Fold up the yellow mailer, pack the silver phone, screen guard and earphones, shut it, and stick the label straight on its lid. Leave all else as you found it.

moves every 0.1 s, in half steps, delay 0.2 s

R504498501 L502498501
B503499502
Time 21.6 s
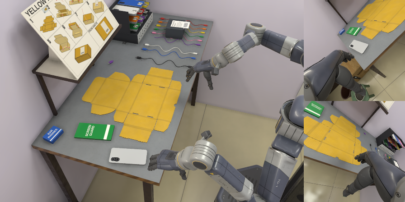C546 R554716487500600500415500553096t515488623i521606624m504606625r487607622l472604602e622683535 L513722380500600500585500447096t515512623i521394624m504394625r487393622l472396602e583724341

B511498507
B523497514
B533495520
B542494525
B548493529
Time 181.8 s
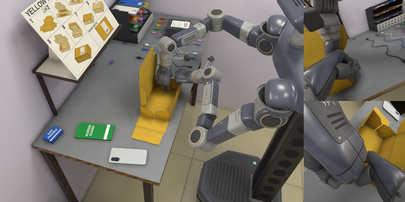C546 R519747517513592538470540413012t515534623i523560624m506560623r490542557l478541553e581680563 L535741519486590542590529468000t535435602i520458563m506460562r490463558l478462555e549731417

Rt503527487r500500497
Rt503528487i498488496m499485493r500500497l501500498
Ri499489496r500500497l500500498 L496534499
Rl500500498 Lm500499509
Rr500501497l500500498
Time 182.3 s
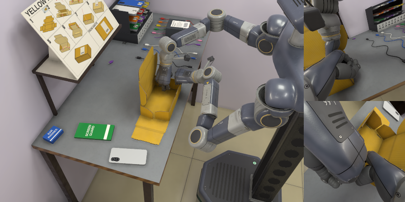C546 R520747517513592537470540413006t515538622i522559623m505560623r490541561l479540556e581681564 L535741519486590542590529468000t535435602i520458563m505460562r490463558l478462555e549731417

hold
Rm500486492r500501497l500501498
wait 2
Lr499500503
Rt503528487m501485492r499500499l500501499 Lm499499509
hold
R499500498 Lr500500503
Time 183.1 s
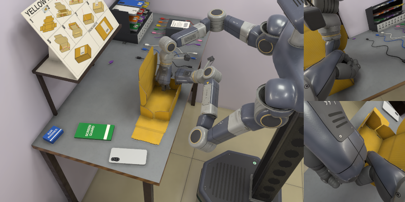C546 R520747517513592537470539413006t515538623i523559623m505560623r490543557l478541552e581681564 L535741519486590542590529468000t535435602i520458563m506460563r490463558l478462555e549731417

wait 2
R501504498
R501506498 Lm499500508
R501510498
R501512498t502528487i498491497r500500499
R500512500
hold
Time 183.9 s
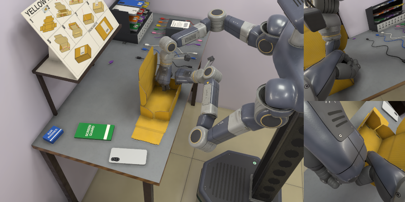C546 R519747517512592537469539413006t516538623i523558623m507559623r489543556l478542551e581681564 L535740519486590542590529468000t535435602i520458563m505460563r490462559l478462555e549731417

Lr501501502
hold
Rt501521491i499493498m498489494
R499510498t500507497i500498499m499496498
R499506498t500499500i500501500m500501500
R499502498t501498500i500502500m501503500
R499496498i500503500 Lr499501502
R499488498498500501500
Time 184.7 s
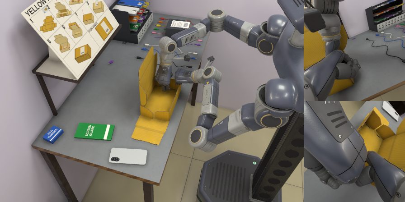C546 R519747517513592537469539413009t515535623i523559624m507559622r490543556l478542551e581681564 L535741519486590542590529468000t535435602i520458563m505460563r491462558l478462555e549731417

R498482499493500502500m500500501
R498480501491500504500m500499500e510494509 Lr500500502
R499482502491500504500t500501500m500499500e515494513
R499486504486500504500e522506517
R501492504481500507500m500499500
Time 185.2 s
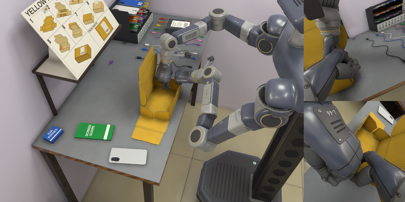C546 R519743517511594532469534411013t516534623i523562624m508562623r490543556l478542551e583680565 L535740519486590542590529468000t535435602i520458563m505460563r490463558l478462555e549730417

R501496504479500508500
R499496504477500506500i500499500
R499498504486500504500m500498499 Lm500500507
R499500502496500501500
hold
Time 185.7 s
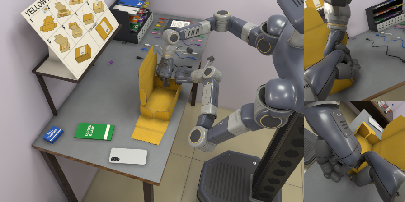C546 R519741517505599515467515407013t516534623i523562624m508562623r490543556l478542551e590685570 L535741519486590542590529468000t535435602i520458563m505460563r490462558l478462555e549731418

R498502499
hold
Rm499498499
R498502501
R499504504i499499500
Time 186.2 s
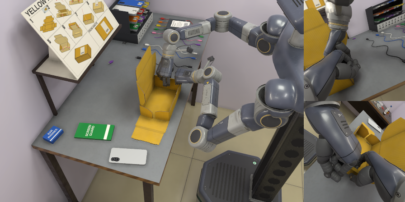C546 R519741517505599514467515407012t516534623i523562624m508561623r490543556l478542551e590686570 L535741519486590542590529468000t535435602i520458563m506460563r490462558l478462555e549731417

R499504504
hold
Rm500498500
hold
Rt499501501i501504501m499504502r501497510l501497509 Lm499500507
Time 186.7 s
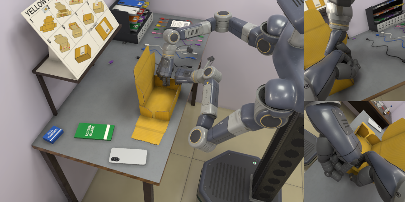C546 R520742518505599514467515407012t516534623i522561624m507561622r490543556l478542551e591686570 L535741519486590542590529468000t535435602i520458563m506460563r490462558l478462555e549731417

Ri501505501m499505502
Rt499501501m499505502 Lr499500502
Rt500503501i501502501
Rt500504500i501502500
Rt500504500
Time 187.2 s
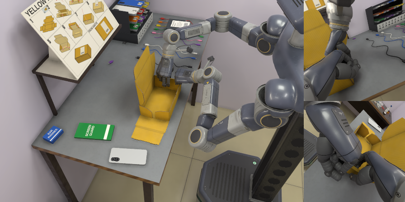C546 R520741518505599514467515407016t515535624i523566625m506566625r491540565l479539559e591686570 L535741519486590542590529468000t535435602i520458563m505460563r490462558l478462555e549731417

Rt500505500i500501500
Rt500502499i500499500m500499500
Rt501508497i499495500m500496499r499500499l500501498
Rt501514494i499492498m500493497r500500497l501500497
Rt502516494i499493498m500492497l501500497
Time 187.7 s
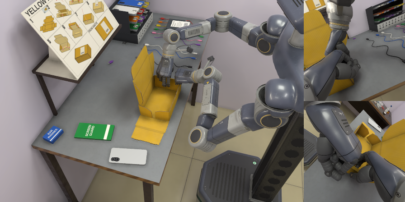C546 R520741518504599514467515407013t515538625i524567625m506566625r491540565l479539560e591686570 L535741519486590542590529468000t535435602i520458563m505460563r490462558l478462555e549731418

Ri499494498r500500497l501500497 Lr500501503
R497502497t501514494i500497499r500500497
Rl500500498
Rr500500497l500500498
R497506495l500500498
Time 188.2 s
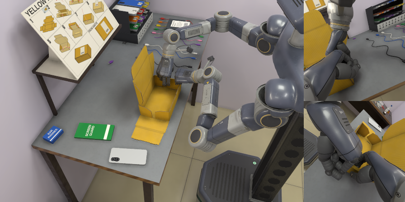C546 R520742518505599514467515407005t516542623i523562624m506562623r490540561l479539555e591686570 L535741519486590542590529468000t535435602i520458563m505460563r490463558l478462555e549731417

R497510495r500501497l500501498
R497512497t501514495l500501498
R497516497
R497518497m500497500r499501499l500501499
R497520497r499501499l500501499 Lr500500502
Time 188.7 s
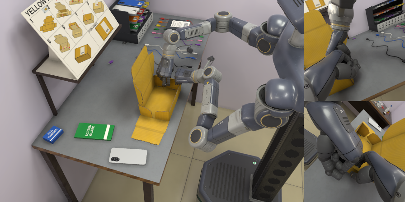C546 R520742518504599514467515407005t515541623i523561624m506561623r491541557l479540552e591687570 L535741519486590542590529468000t535435602i520458563m505460563r490463558l478462555e549731417

R499522498r499502500
R499524498 Lm500500506
R498526499i499498500m500497499
R498530499r500500501
R498532499e499508498
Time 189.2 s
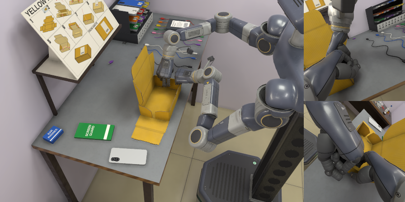C546 R519743518503599515467515407005t515540624i523560623m506560624r490543554l478541551e591688570 L535741519486590542590529468000t535435602i520458563m505460563r490462558l478462555e549731417

R500534500
hold
Lr500500503
hold
hold
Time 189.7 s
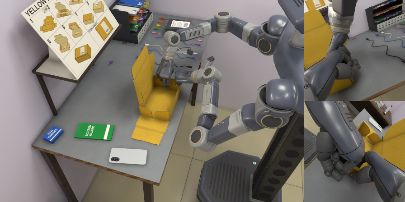C546 R519744518502599515467515407005t515539624i522559624m507559623r490543553l478541551e591687570 L535741519486590542590529468000t535435602i520458563m506460564r490462558l478462555e549731417

R499524502t502520492i500497499m499497499 L497520497m500501505
R501518502t503527487i499493497m499493497r500500503 L499506498e500500494
R501512502t503528487 L499494498e495496496
R500508500t503529486i499492497m500492496 L501482498
R500508500 L501482498m499500500r500500499
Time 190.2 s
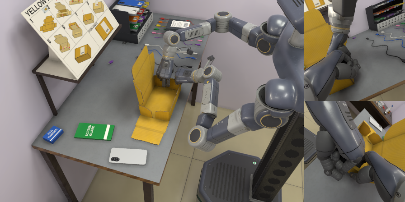C546 R519744518503599515468516407004t515540624i522559623m506559623r490543553l478541551e591687570 L535740519487590541591528468000t535435602i520458563m506461566r490462561l478462555e548730418

R502508501i499491497 Lm500499497r500500498
Rt503527487m499491496r500500502 Lm500499496
Ri499490497
Lr500500499
Lm500500499
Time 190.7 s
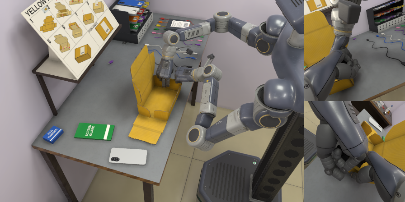C546 R519744518503599515468515407004t516541624i523560624m506559623r490543554l478541551e591687570 L535738519487590542591528468000t535435602i520458563m505460565r490462559l478462555e548729418

R502512501
R502516501
R504518501
R503522503
R503526503
R504528501
R504532501
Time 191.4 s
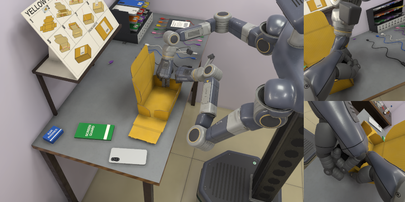C546 R519744518503599514467515407004t516540624i523560624m506559623r490543554l478541551e591687570 L536737519487590543591528468000t535435602i520458563m505460564r490463559l478462555e548729418

R503536503
R503538503
R503542503
hold
hold
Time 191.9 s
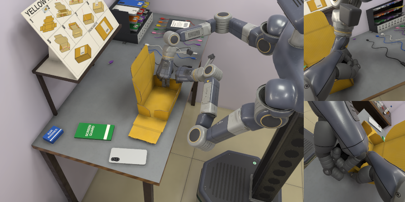C546 R519744518502599514467514407004t516540624i523559624m506558622r490543553l478541551e591688570 L536737519487590543591528468000t535435602i520458563m505460564r490463559l478462555e548729418

hold
hold
hold
L496502501
hold
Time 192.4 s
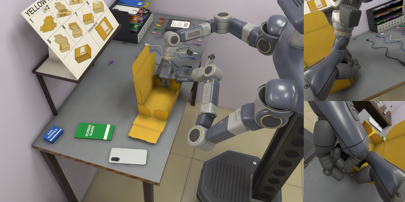C546 R519744518502599515467514407004t516539624i523558623m506557622r490543553l478541551e591688570 L536737519487590543591528468000t535435602i520458563m505460564r490463559l478462555e548729418

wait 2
R505534506 L510488480499500504500
R505530504 L522474461498498508500
R503526503 L515466448496498505500
R503522503 L502464442496500501500e493496473
R503518503 L485460435495500494500e489492466
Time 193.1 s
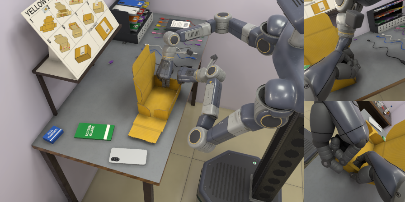C546 R519744518502599515467515407004t516539624i523558623m506558622r490543553l478541551e591688570 L538735514484589542590530469000t535435602i520458563m505460564r490463559l478462555e548730416

R503516503 L473456430495500490500e488490461
R503514503 L465454425493500488500e487486459
L464456423493500488500e485482458
L464456425493500488500
L462454429495500488500
